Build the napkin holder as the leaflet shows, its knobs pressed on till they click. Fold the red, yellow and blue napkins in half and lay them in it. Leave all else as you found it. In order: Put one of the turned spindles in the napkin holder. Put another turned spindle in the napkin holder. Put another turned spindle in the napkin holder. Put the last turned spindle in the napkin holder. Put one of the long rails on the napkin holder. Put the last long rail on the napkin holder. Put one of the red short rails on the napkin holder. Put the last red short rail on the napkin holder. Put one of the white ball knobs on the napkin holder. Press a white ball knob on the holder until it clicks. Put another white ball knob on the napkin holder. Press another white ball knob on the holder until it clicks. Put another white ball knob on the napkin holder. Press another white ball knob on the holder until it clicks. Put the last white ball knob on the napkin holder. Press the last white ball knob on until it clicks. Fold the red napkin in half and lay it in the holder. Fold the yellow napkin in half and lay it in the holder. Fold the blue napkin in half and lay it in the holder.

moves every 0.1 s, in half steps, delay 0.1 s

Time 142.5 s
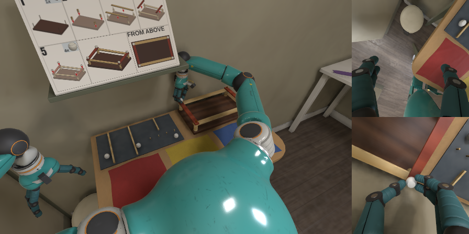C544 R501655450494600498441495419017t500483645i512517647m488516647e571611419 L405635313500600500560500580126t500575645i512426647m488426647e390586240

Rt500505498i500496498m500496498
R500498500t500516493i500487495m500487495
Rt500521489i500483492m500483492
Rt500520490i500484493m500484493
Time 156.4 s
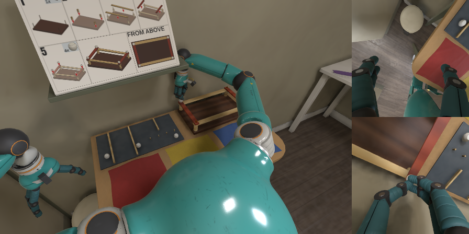C544 R502651450494600499441496419000t500498643i512502645m488502645e571610419 L405635313500600500560500580126t500575645i512426647m488426647e390586240

R498514496t500525483i500480489m500480488
R496516494i500481489m500480488
R496518494
R496522494t500524484
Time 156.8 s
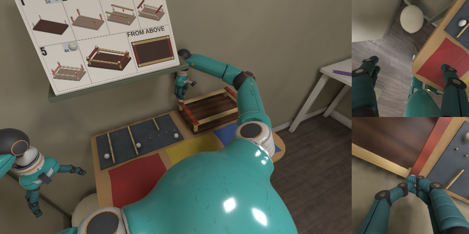C544 R502651450494600500441496419000t500500642i512500644m488500644e571610419 L405635312500600500560500580126t500575645i512426647m488426647e390586240

R496524494
R496524494
R496526494t500523484i500483489m500482489
hold
Rt500522484m500483489
Rt500521484i500484490
Rm500484490
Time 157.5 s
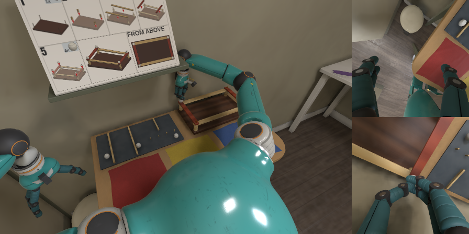C544 R502652450494600500441496419000t500501640i512499643m488499643e571610418 L405635312500600500560500580126t500575645i512426647m488426647e390586240

Rt500520485i500485491
Ri500486491m500485491
R494522492t500519485m500486491
R494518492
R494514492i500487492
R494508494t500517487i500489493m500489493
R496502494t500512492i500494497m500493497
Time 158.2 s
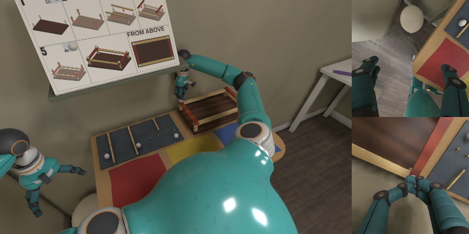C544 R502652450494600499441496419000t500500639i512498642m488498642e571610419 L405635313500600500560500580126t500575645i512426647m488426647e390586240

R496498496t500506495i500499499m500498499
R496494498t500501499i500503502m500502502
R498492500t500495502i500507504m500507504
Rt500492502i500509504m500508504
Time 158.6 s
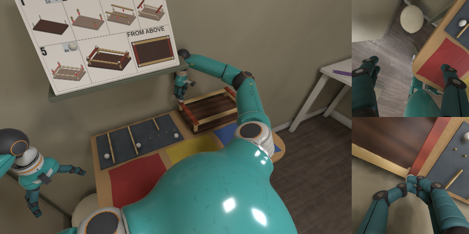C544 R501651450494600498441495419000t500498640i512502644m488501645e570610419 L405635312500600500560500580126t500575645i512426647m488426647e390586240

Rt500486504i500508505m500509505
Rt500489503m500507503
Rt500492502i500501501m500502501
Rt500495501m500499499
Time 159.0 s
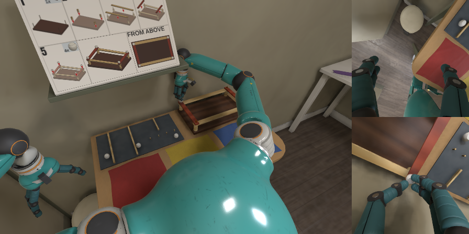C544 R501651450494600498441495419005t500487643i512510649m488509649e570610419 L405635313500600500560500580126t500575645i512426647m488426647e390586240

Rt500490501i500513499m500513499
Rt500490501i500515499m500515499
Rt500493501
Ri500506500
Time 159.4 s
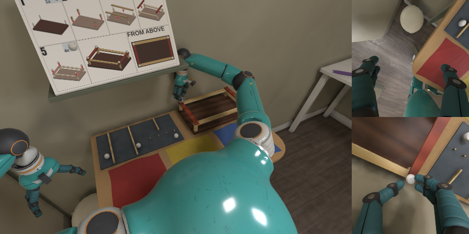C544 R501651450494600498441495419028t500476644i512521647m488521647e570610419 L405635313500600500560500580126t500575645i512426647m488426647e390586240

Rt500500501i500502500m500502500
hold
Ri500499499
Rt500501500m500499499
hold
Rm500499499
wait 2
R500504500
R500508500
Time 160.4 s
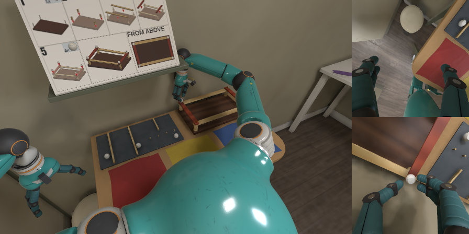C544 R501651450494600498441495419028t500477645i512522647m488522646e570610419 L405635313500600500560500580126t500575645i512426647m488426647e390586240

R500514500
R500516500
R500516500
R500512500
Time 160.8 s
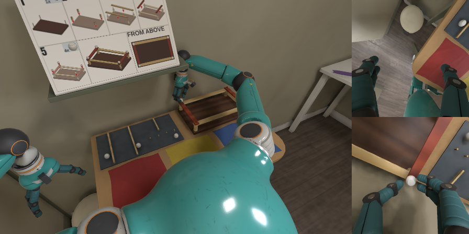C544 R501653450494600498441495419028t500477645i512522647m488522646e570611419 L405635313500600500560500580126t500575645i512426647m488426647e390586240

R500510500
R500506500
hold
hold
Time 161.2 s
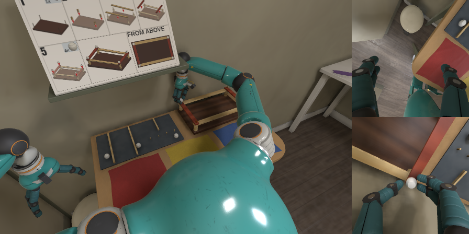C544 R501655450494600498441495419028t500477645i512522647m488522646e571612419 L405635313500600500560500580126t500575645i512426647m488426647e390586240

Rt500504500i500495500m500496500
hold
Rt500504500m500496500
Rt500504500i500495500m500496500
Rt500504500i500495500m500496500
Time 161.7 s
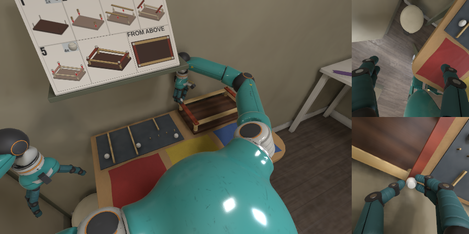C544 R501655450494600498441495419019t500481645i512517647m488517646e571612419 L405635313500600500560500580126t500575645i512426647m488426647e390586240

Rt500504500i500495500m500496500
Rt500504500i500500499m500495500
Rt500501500i500498499m500499500
Rt500504498i500495498m500497498
Rt500504498i500494498
Ri500495499
Rt500503499i500496499m500497499
hold
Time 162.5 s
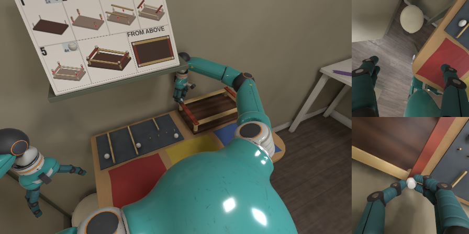C544 R501655450494600498441495419014t500484645i512515647m488515646e571612419 L405635313500600500560500580126t500575645i512426647m488426647e390586240

hold
R500498500
R500496500
R500494500
R500492500
R500492500
R500490500t500505498i500495498m500496499
hold
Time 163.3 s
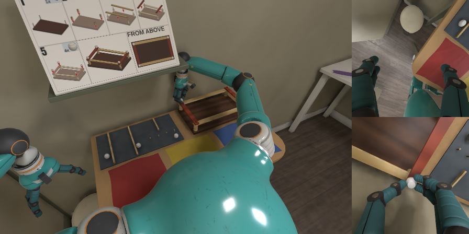C544 R501655450494600498441495419015t500484645i512515647m488515646e571612419 L405635313500600500560500580126t500575645i512426647m488426647e390586240

hold
Ri500495498
Ri500497499m500497499
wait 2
Rt500502500i500499500m500499500
Rt500501500i500499500m500501500
Rt500498500i500502500m500502500
Rt500497500i500503500m500503500
Rt500496500i500504500m500504500
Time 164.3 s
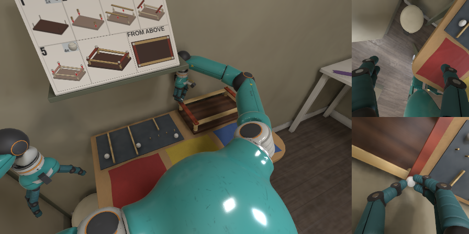C544 R502654450494600498441495419013t500484645i512514646m488515646e571611419 L405635313500600500560500580126t500575645i512426647m488426647e390586240

Rt500492500i500509500m500507500
Ri500510500m500507500
Rt500495500i500507500
Ri500503501
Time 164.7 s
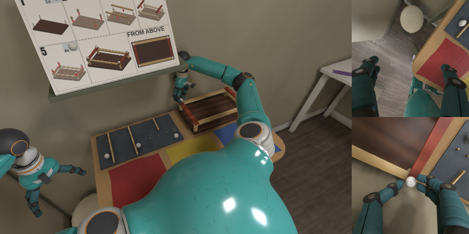C544 R501654450494600498441495419029t500476645i512523646m488522646e570611419 L405635313500600500560500580126t500575645i512426647m488426647e390586240

Rt500499501
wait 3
R500490500e498488500
R500482498
R502484492
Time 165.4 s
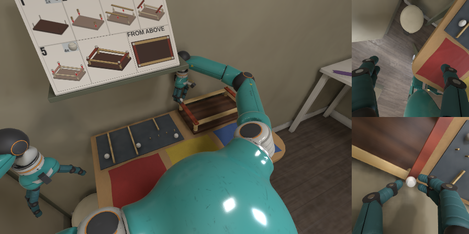C544 R501653450494600498441495419031t500475646i512524647m488523646e570610419 L405635313500600500560500580126t500575645i512426647m488426647e390586240

R503492482500500502500
R504498466500500506500
R506504450498500506500
R505508440498500506500
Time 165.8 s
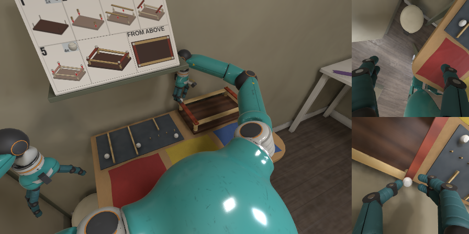C544 R502651444492600499442494419031t500475646i512524647m488523646e576609417 L405635313500600500560500580126t500575645i512426647m488426647e390586240

R503510436498500508500
R499510436
R491510434
R485510435498500500500
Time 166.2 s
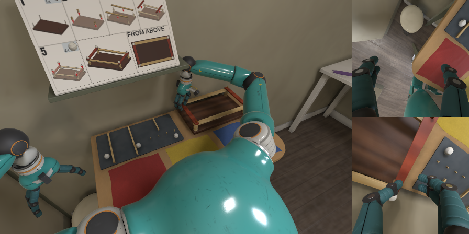C544 R503653432488599498442492419031t500475646i512524647m488523646e581610416 L405635313500600500560500580126t500575645i512426647m488426647e390586240

R485512437
R485516441500500498500
R485520447502500496500
R484524453502500494500
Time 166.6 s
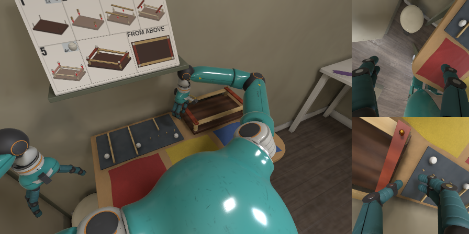C544 R500656418489599498441492419031t500475646i512524647m488523646e580611416 L405635313500600500560500580126t500575645i512426647m488426647e390586240

R482528455502500492500
R482528455502500492500
R484528455504500492500
R486526461
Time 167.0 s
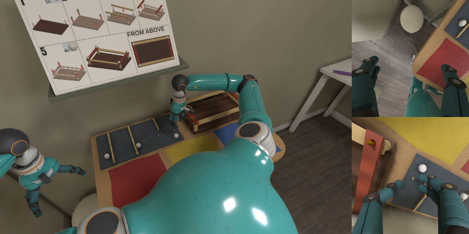C544 R496662407495600500441497419031t500475646i512524647m488523646e571615418 L405635313500600500560500580126t500575645i512426647m488426647e390586240

R488524469502500496500
R493522478
R497520484
hold
